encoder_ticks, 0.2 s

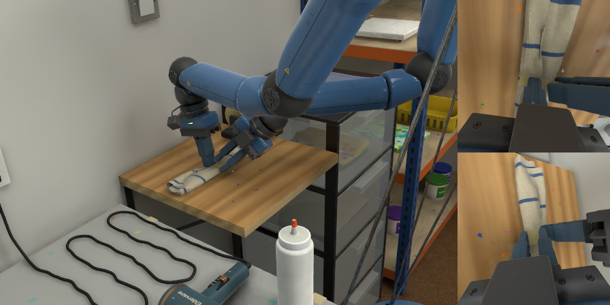R joints -44 2 89 -14 -46 -46, 486 123 30, 63 37 -68, 74 -4 67, 18. L joints -11 25 68 2 -106 -82, 528 126 23, -22 1 -98, -97 5 22, 0. Torso joints 711. Base. Camera -195 931 579, 57 -69 -44, -79 -60 -7
1547,2074,3056,1886,1530,1523,18,1928,2333,2820,2066,846,1112,0,711,0,0,2048

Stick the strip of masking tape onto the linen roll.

1539,2065,3059,1878,1533,1535,18,1928,2332,2817,2066,850,1111,0,711,0,0,2048
